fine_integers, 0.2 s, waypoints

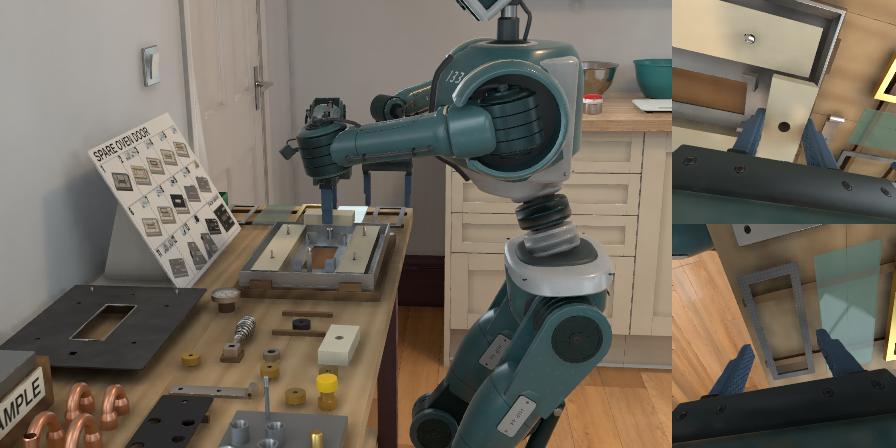R 244 -376 47, 1 0 -100, 100 -8 1, 78. L 359 -173 73, 1 0 -100, -9 -100 0, 44. Base. Camera 213 1561 558, 7 -96 -28, -100 -7 -2
24375,-37636,4744,22993,21277,68,7751,35928,-17288,7257,-31380,1353,-148,4411,0,0,0

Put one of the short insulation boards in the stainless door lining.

24378,-37636,4751,23006,21283,90,7751,35928,-16987,6957,-31383,1342,-138,3445,-15,-5,0
